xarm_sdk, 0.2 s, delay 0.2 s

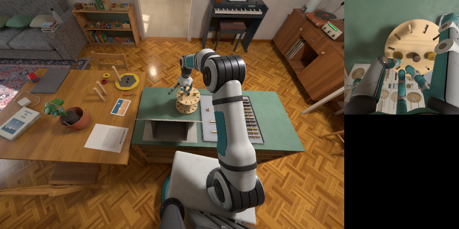R 657 247 211, 0 0 -100, -68 -74 0, 18, tips 0 -17 147, 109 -35 133, 10 14 146, -10 14 146, -108 -35 133. Base. Camera 10 203 935, 50 10 -86, 20 -98 0
arm.set_servo_cartesian([657.0, 247.2, 210.7, -179.8, 0.0, -42.6])
arm.set_gripper_position(97)
arm.move_thumb(0.0, -17.0, 146.8)
arm.move_index(108.8, -35.5, 132.9)
arm.move_middle(10.3, 13.6, 146.4)
arm.move_ring(-9.8, 14.1, 146.3)
arm.move_little(-107.9, -35.3, 133.3)
base.move(0.0, 0.0, 0.0)

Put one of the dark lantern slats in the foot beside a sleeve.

arm.set_servo_cartesian([646.6, 148.3, 221.7, -178.5, 0.4, -20.9])
arm.set_gripper_position(33)
arm.move_thumb(0.0, -11.2, 143.8)
arm.move_index(112.1, -36.3, 130.1)
arm.move_middle(7.4, 10.2, 143.8)
arm.move_ring(-7.2, 10.7, 143.7)
arm.move_little(-112.0, -36.7, 129.6)
